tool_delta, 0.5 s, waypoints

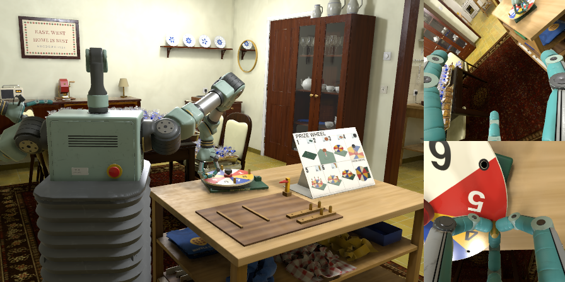R -16 526 1670, 0 100 1, -100 0 2, 7, tips 0 -11 131, 10 5 131, -9 6 131. L -719 255 1606, 82 35 46, 41 21 -89, 142, tips 0 82 147, 71 -41 147, -71 -41 147. Base. Camera 572, 0 20 98, 100 -2 0

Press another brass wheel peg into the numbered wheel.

R501499496499500501493t500502499i497498498m503498498 L500499502500500500500 B500501500
